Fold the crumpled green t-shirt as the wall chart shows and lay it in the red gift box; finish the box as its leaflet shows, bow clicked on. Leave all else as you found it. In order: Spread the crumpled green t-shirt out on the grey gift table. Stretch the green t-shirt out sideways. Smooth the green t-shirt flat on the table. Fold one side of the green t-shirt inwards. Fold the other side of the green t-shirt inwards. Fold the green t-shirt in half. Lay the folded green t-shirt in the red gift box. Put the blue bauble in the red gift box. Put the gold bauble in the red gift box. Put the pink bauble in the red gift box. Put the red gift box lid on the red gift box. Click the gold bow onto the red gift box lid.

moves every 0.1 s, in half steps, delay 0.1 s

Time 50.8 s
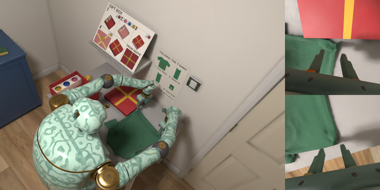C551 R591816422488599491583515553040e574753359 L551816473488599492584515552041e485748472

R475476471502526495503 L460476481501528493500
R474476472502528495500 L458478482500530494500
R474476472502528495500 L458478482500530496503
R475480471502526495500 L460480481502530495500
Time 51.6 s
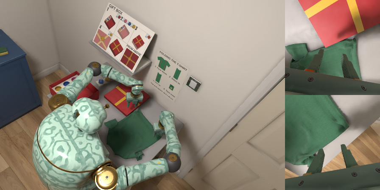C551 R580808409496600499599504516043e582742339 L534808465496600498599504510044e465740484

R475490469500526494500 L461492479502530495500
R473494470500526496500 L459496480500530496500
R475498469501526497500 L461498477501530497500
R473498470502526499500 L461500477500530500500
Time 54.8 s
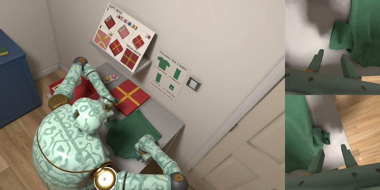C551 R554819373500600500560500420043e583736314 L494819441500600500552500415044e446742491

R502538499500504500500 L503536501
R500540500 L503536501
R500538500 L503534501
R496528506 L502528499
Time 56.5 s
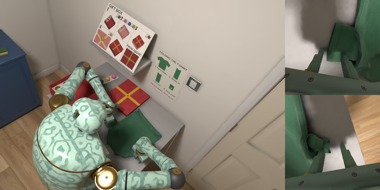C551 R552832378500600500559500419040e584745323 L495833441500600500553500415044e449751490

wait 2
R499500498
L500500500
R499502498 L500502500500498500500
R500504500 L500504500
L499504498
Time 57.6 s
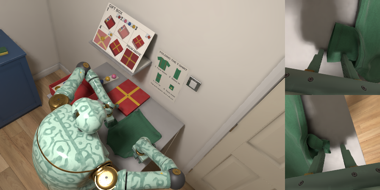C551 R552833378499600501559501419035e584745323 L495834441501600499554499416038e449751490

L498504501501500502500
hold
R500504500497500499494 L498504501501500502490
L498504501501500502490
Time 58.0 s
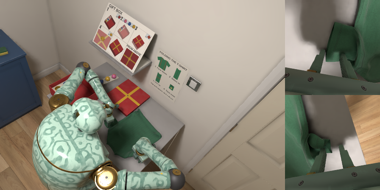C551 R552833378500600501559501419027e584745323 L495834441500600499554499416028e449751491

hold
L498506501
R501504497500500500493 L498506501501500502494
L498504501
hold
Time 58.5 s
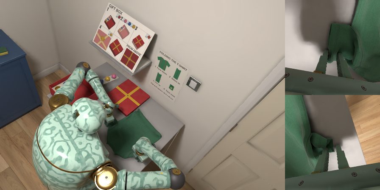C551 R552833378499600501559501419020e584745323 L495834441500600499554499416023e449751490

hold
R499504498497500499493 L498504501503500501491
hold
L498506501
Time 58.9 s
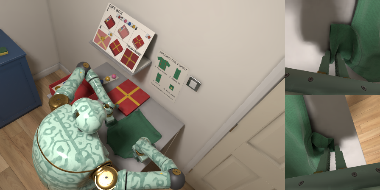C551 R552833378500600501559501419013e584745323 L495834441500600500554500416014e449751490

hold
R501504497498500501495 L498504501501500502495
hold
L498504501500500500497
hold
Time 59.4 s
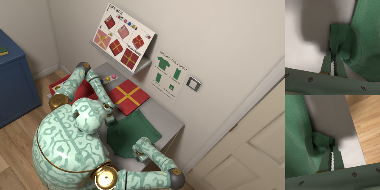C551 R552833378499600501559501419007e584745323 L495834441500600500553500415004e449751490

R502504499499500498495
L498506501
hold
L498504501501500502490
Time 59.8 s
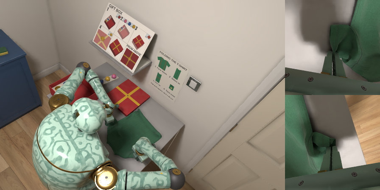C551 R552833378500600501559501419002e584745323 L495834441501600500553499415004e449751490

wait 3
L498506501
hold
hold
L498504501
hold
hold
R500502496498498501500 L496500501
R501498493498494501500 L494496502501502502500
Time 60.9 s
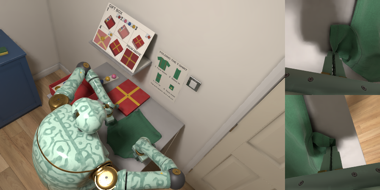C551 R552833378500600500559500419002e584745323 L495834441500600500553500415004e449751490

R504492488499490498500 L493490503501506502500
R505488485499486498500 L491484504500508500500
R504486483500484500500 L489482504500508500500
R505486481498484501500 L488486507498508501500
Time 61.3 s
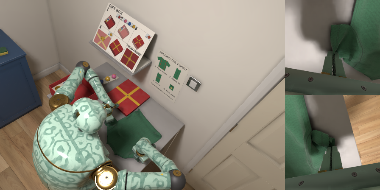C551 R552831375500600500566500425002e584744319 L494831442500600500550500413004e447749491

R507488480498484501500 L488488507498510501500
R504492479500482500500 L486490508501512502500
R504492479500480500500 L486492508501514502500
R506492478500482500500 L484494509500512500500
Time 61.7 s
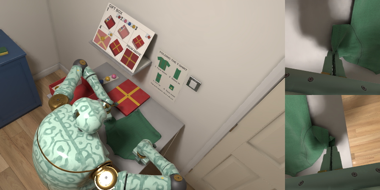C551 R554828371500600500575500434002e584743313 L491829444499600500542500409004e443746492

R508494477499482498500 L482494509500512500500
R508494477499482498500 L482494509500512500500
R506496478498482501500 L483496507500512500500
R506498478498484501500 L483498507500512500500
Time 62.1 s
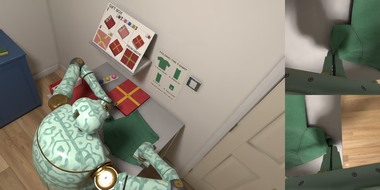C551 R555827366500600500584500446002e583743307 L487828446499600500534500406004e438745492

R506498483500488500500 L488498507500508500500
R504498488500492500500 L491498506500506500500
R501500493
L496500501
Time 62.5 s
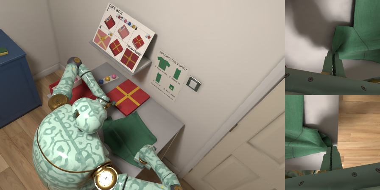C551 R556827363500600499588500453002e583743303 L485827447499600500528500404004e435744492

hold
hold
hold
hold
R494508513500498500500 L505508507500502500500
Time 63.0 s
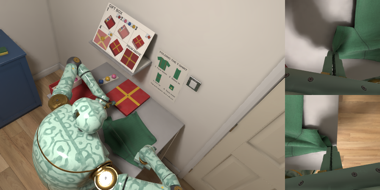C551 R556827363500600499588500453002e583743303 L485827447499600500528500404004e435744492

R489516526500496500500 L510516513502504499500
R491516525 L509518518502506499500
R495512519502496499500 L505514517
R496508512 L500510515499504498500
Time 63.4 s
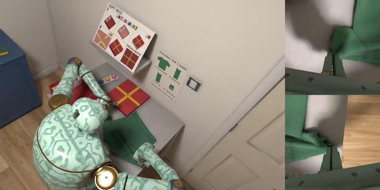C551 R555830368500600499589500455002e584745311 L487831451499600500525501403004e435746492

R499506507502498499519 L497508514499506498517
R501504502502498499500 L495504515
R503502497500498500515 L493502514500504500513
R506498493500498500500 L493498509
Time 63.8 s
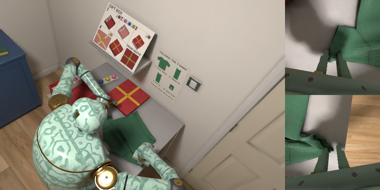C551 R555831368500600500590500456028e584746311 L486832454500600500521500402028e432746492

R507496495500498500504 L494494507502500499504
R507490495500500500500 L496490506
R504486494500500500504 L496486506500500500504
R502482495 L497480503
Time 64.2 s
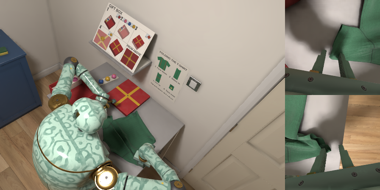C551 R556830367500600500590500457036e584745309 L485830456500600500521500402036e429745492

R503476497500500500504 L497476503500500500504
R504472499 L499472503
R502472499 L498472501
R499482498 L499482498
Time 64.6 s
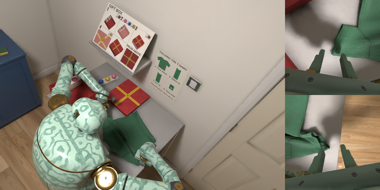C551 R557824367500600500590500457040e583741306 L484825456500600500521500402040e427742492

L500494500
L500498500
hold
R501498502 L500498500
R504490511500504500500 L510490498500496500500
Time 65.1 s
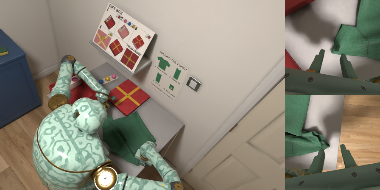C551 R557823367500600500590500457040e583741306 L484824456500600500521500402040e427742492

R509478522500508500500 L520478496500492500503
R514468535500512500500 L534466493500490500500
R519458546500516500503 L546458492500486500500
R523458553500518500500 L556456495500482500500
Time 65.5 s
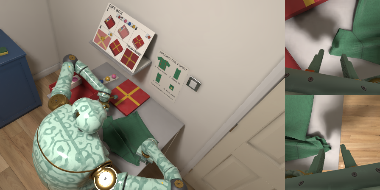C551 R560818373500600500587500451040e583736312 L490818455500600500528500404043e433739492

R524460559502520499500 L561460497500480500500
R523470558502520499500 L563470496498480501500
R522480556500520500500 L564480498497482499500
R521492556500516500500 L565492502499484498503
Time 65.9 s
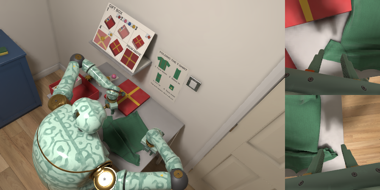C551 R565811386500600500578500438043e582731322 L504811454499600500542500409043e445735490

R519498557502512499500 L567498505502484499500
R519500553502510499500 L569498507500486500500
R518500551500510500500 L570498508499486498500
R517500553502510499500 L571500510501486497500
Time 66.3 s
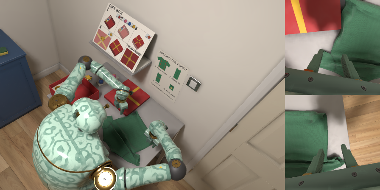C551 R570810398500600500572500431043e581732333 L520810456499600499552500415046e458736487

R516502552502510499500 L572502512501486497500
R517502547502510499500 L571502515500486500500
R513502542502508499500 L564502515500488500500
R508502531500506500500 L550504512501492497500
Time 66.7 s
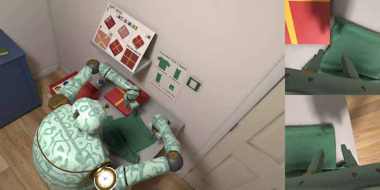C551 R574811409500600500566500425043e579734343 L536811458499600499561500421046e470738481

R506502521500504500500 L533502508501494497500
R503500512 L517500504
hold
hold
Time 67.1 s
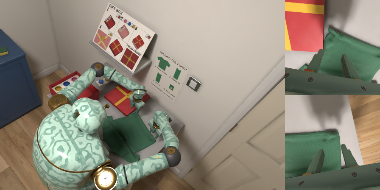C551 R576811413500600500564500424043e578735346 L542811460500600500564500423046e474739479

L498498501
R499498498500500500505 L497498499500500500505
R497498499 L494500490
R494500502500502500507 L487502477499500503513
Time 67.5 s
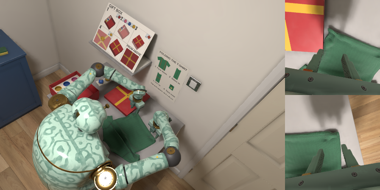C551 R576811413500600500564500424048e578735345 L542811460500600500564500423051e473739480

R491500504 L478502461
R489498504501502497508 L473504448497500503515
R488498507 L468506442495498504500
R484500509500502500508 L465508439496498506515
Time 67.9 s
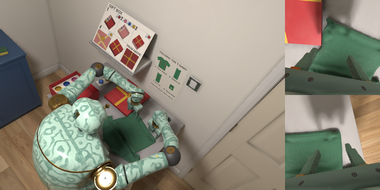C551 R574811414501600500563500423063e578734347 L537812450498600498564500424079e473739480

R482500509 L465510439496500506500
R482498509500502500508 L465512439496500506515
R480498510500502500500 L465514439496500506500
R478498511500502500509 L463512440495500504500
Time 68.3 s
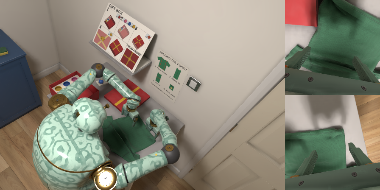C551 R570811417501600500562500422079e577734350 L529815437494600495565500424109e475741479

R479500513500502500500 L460512438495502504500
R477500513500504500509 L457514435494502507500
R475500512 L456516434494500507500
R474502515502502499508 L455520432494500507500
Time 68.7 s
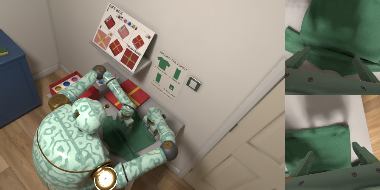C551 R565811420501600500560499420097e575733354 L520818423490599492564500424109e477744478

R470502516502502499500 L458522439494500507500
R469502515501502502500 L465522450496500506500
R480502510 L480514471497500503500e513490490
L492504490e514458486
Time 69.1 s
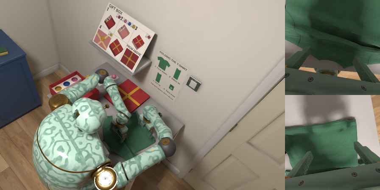C551 R559812423500600500559500419105e573734357 L511823410485598488564500423109e481747475

Re497492503 L499498498e511448485
R493500503500500500505 L499504496e510460487
R478502511 L493520492498500501500e511492489
R473504513500502500500 L489530489
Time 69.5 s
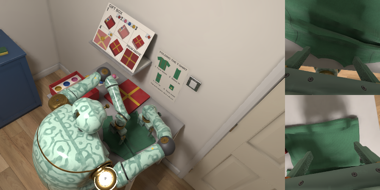C551 R558813424500600500559500419110e571733359 L511824409485598488564500424109e484740472

R484502509 L493532492499500503500
L496526495
L499512498
L500502500
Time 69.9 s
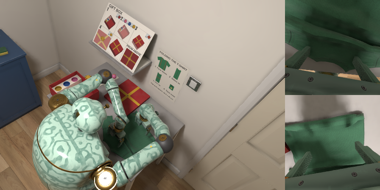C551 R555813426500600500558500419110e570733361 L509831408484598487564501423109e485743471

hold
hold
L499500498
L499502498
L499506498
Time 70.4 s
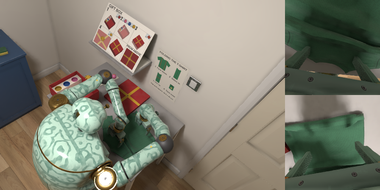C551 R555813426500600500558500419110e570733361 L510831408484598487564500423109e485744471

L500508500
L500506500499498498500
L499506498
L497506499
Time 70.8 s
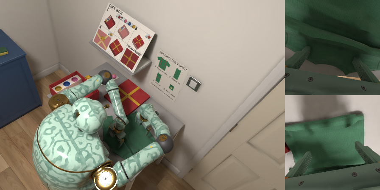C551 R555813426500600500558500419110e570733361 L510833408485598486565500424109e485745471

L500506500
L500508500
L500498500
L500498500
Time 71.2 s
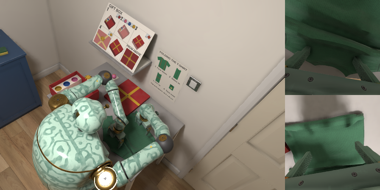C551 R555813425500600500558500419110e570733361 L510833408485598486565500424109e485745471

hold
hold
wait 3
L497502497
L496502495
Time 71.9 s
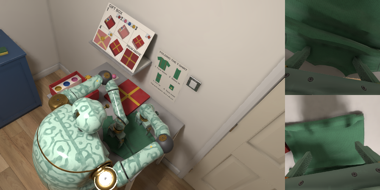C551 R555813426500600500558500419110e570733361 L510833408485598486565500424109e485745471

L494502491
L493502488
L490502485
L490504485
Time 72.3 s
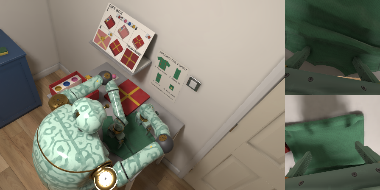C551 R555813426500600500558500419110e570733361 L509833406485598486565500424109e486746470

L490504485
L489504483
L489504483
L489504483
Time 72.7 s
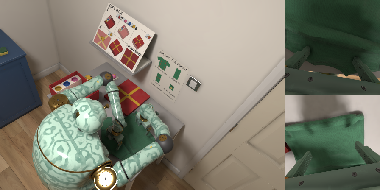C551 R555813426500600500558500419110e570733361 L507833403485598487565500424109e487746469

L489504483
L489504483
L487504484501500502500
L487504484
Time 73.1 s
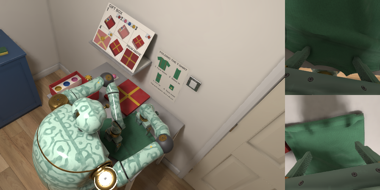C551 R555813426500600500558500419110e570733361 L505833400485598487565500424109e489747467

L488504481
L490504485
hold
hold
